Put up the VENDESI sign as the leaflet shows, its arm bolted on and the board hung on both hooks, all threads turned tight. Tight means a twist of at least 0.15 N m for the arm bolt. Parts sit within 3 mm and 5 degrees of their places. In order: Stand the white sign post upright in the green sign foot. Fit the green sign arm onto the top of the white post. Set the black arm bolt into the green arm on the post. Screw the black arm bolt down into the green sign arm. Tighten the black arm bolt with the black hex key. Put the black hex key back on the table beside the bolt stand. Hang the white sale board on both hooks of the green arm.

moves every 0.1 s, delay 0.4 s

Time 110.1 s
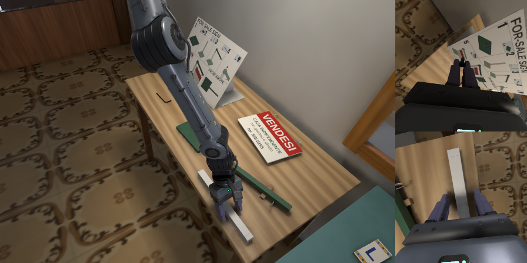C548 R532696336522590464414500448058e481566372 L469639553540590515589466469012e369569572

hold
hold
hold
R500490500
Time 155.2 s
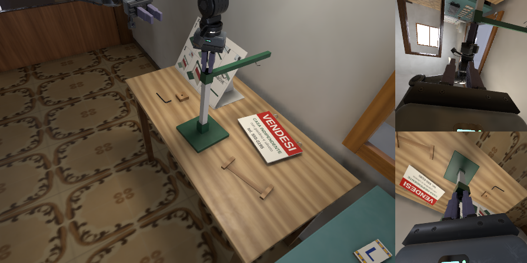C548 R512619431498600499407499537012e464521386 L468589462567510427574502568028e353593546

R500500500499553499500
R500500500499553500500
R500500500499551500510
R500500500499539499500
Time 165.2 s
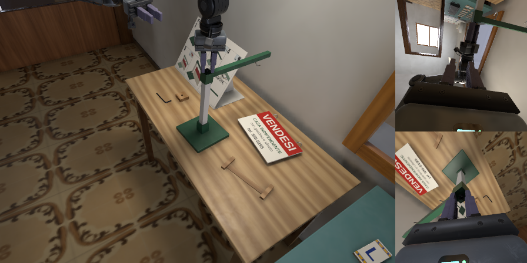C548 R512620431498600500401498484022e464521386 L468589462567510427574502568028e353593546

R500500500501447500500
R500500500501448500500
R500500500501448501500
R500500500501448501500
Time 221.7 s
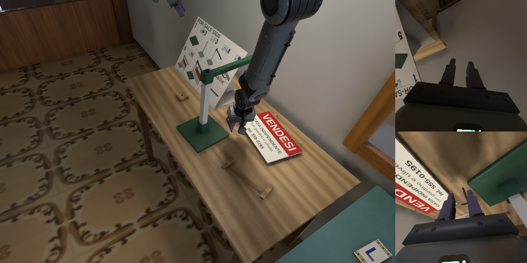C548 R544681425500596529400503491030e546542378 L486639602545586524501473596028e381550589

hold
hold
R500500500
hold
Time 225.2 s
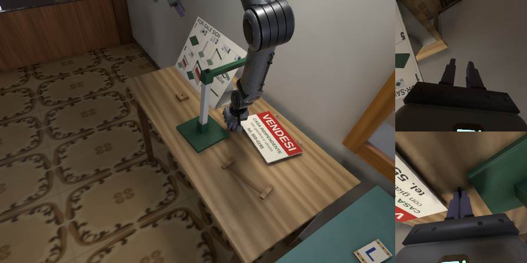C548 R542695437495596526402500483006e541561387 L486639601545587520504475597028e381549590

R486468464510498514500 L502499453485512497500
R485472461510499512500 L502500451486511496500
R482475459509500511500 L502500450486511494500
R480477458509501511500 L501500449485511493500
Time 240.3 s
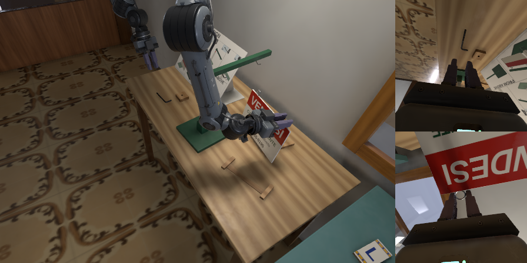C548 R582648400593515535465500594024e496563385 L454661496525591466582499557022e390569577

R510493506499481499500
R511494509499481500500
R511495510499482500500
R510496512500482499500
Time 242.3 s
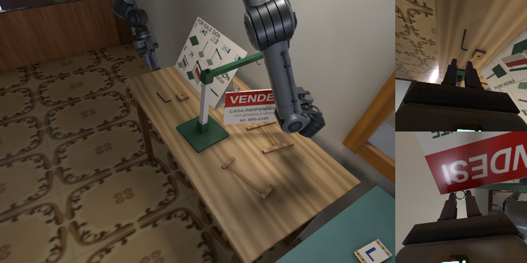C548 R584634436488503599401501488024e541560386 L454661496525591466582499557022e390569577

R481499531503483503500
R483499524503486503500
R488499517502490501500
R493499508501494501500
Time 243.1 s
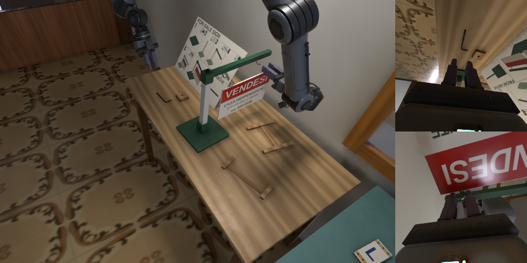C548 R572633461444494583417499444024e560563401 L454661496525591466582499557022e390569577

R496500506497500499500
R493500510494500499500
R492499511493499499500
R492498510494499498500
R493498508497500499500
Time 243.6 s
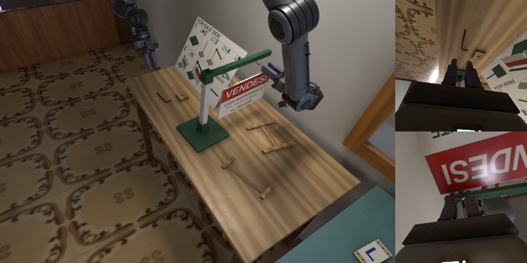C548 R571633461443494582418499443024e560563402 L454661496525591466582499557022e390569577

R494499506
R494501506
R496502505
R497502504
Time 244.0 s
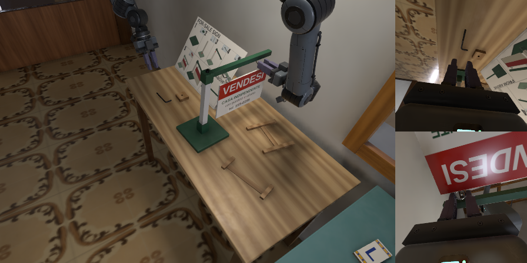C548 R568632466443503582418496443024e567557403 L454661496525590466582499557022e390569577

R497503504
R497504504
R498505503
hold
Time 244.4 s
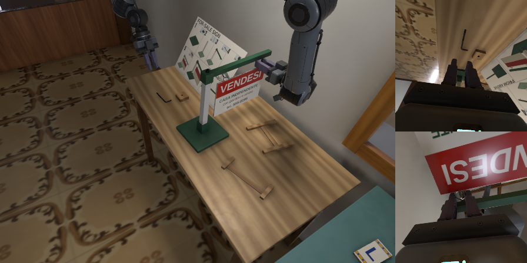C548 R566633468443503582418496443024e569556405 L454661496525591466582499557022e390569577

hold
hold
R500500500500500500522
hold
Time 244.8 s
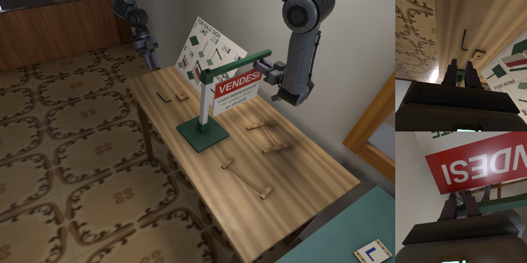C548 R565635470443503582418495443024e569557406 L454661496525591466582499557022e390569577

hold
hold
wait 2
R503500496
R509500488
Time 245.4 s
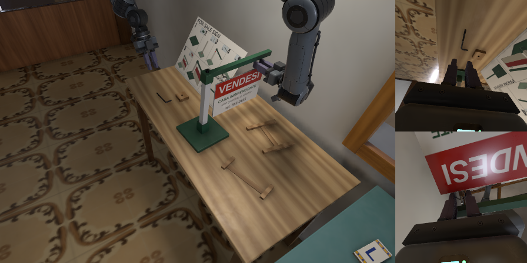C548 R565635470443503582418496443029e569558406 L454661496525591466582499557022e390569577

R517500477
R524500466499500499500
R526500464
R522500471
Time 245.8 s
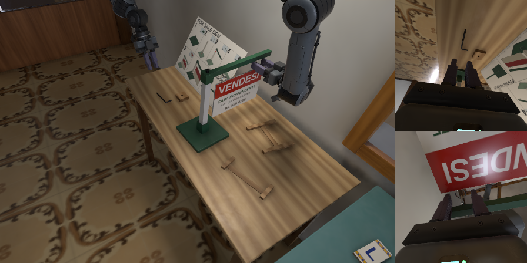C548 R566635469443503582418495443046e569558406 L454661496525591466582499557022e390569577

R513500483
R504500494
R500500499
R500500500
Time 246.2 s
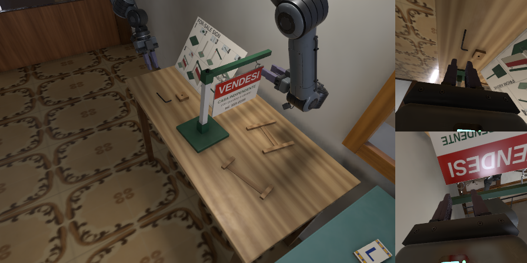C548 R575635456443505582418496443046e563559401 L454661496525590466582499557022e390569577

hold
hold
hold
hold
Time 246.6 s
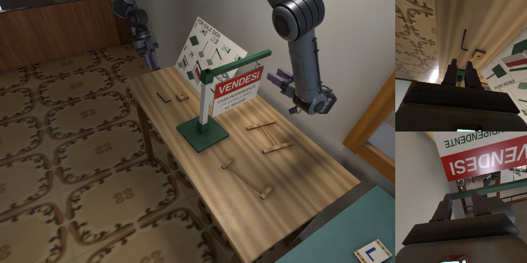C548 R578635451443504582418496443046e562560401 L454661496525591466582499557022e390569577

hold
hold
hold
hold
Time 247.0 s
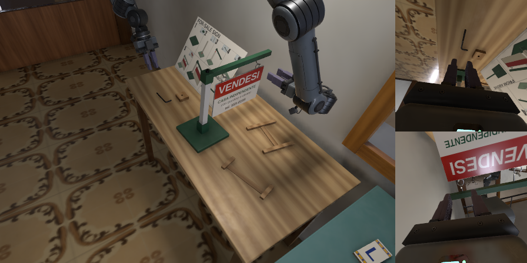C548 R578635451443504582418496443046e562560401 L454661496525591466582499557022e390569577

hold
hold
hold
hold
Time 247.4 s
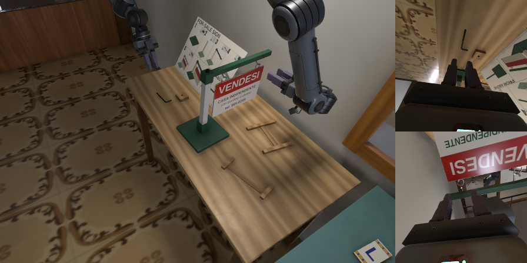C548 R578635451443504582418496443046e562560401 L454661496525591466582499557022e390569577

done
